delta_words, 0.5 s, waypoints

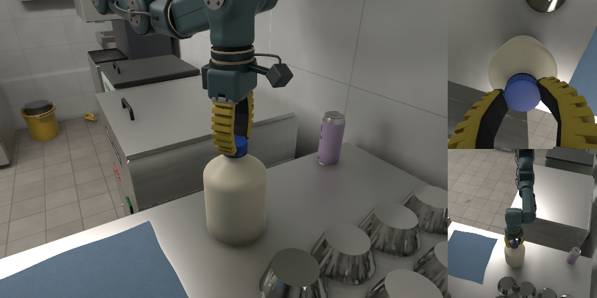R 10 250 463, 0 100 1, -44 1 -90, 42. Base. Camera 439, -2 49 87, 100 3 0

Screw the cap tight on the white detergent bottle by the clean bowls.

R left 6 down 23 away 9 tipaway 1 cw 7 tipleft 1 close 9 B500500500
